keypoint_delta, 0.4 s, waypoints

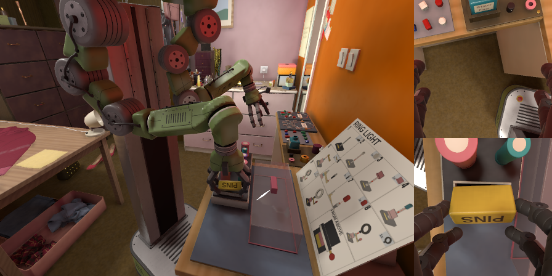R 60 402 464, 11 98 15, 98 -8 -19, 68, tips 18 -42 147, 18 42 147, -18 35 146, -18 -34 146. L 262 345 895, 39 91 -17, -46 4 -88, 126, tips 18 74 147, 18 -74 147, -18 -74 147, -18 74 147. Base. Camera 495, -1 45 89, 100 3 0

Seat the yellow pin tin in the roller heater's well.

R512500516493497471464509477t500506500i500492500m500500500r500500500 L500500500 B500500500
